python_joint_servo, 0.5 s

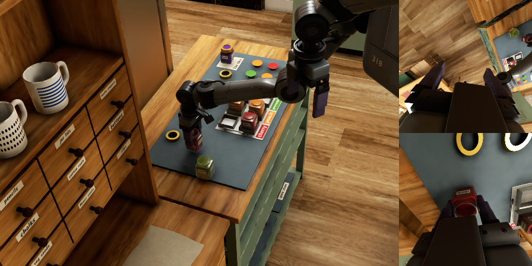R joints 16 13 40 61 7 -81 6, 415 -578 86, 0 0 -100, -82 -57 0, 55. L joints 152 1 -115 115 -38 45 -147, 316 -54 583, 0 0 -100, 0 -100 0, 94. Torso joints 695. Base. Camera 887 691 1333, -27 -69 -67, -90 43 -8
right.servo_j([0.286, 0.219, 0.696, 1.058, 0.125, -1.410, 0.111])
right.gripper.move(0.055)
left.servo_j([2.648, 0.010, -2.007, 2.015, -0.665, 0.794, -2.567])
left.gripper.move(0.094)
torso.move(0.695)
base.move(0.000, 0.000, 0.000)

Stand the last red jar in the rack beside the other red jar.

right.servo_j([0.102, 0.154, 0.993, 1.388, -0.007, -1.572, -0.098])
right.gripper.move(0.044)
left.servo_j([2.648, 0.009, -2.007, 2.014, -0.665, 0.793, -2.567])
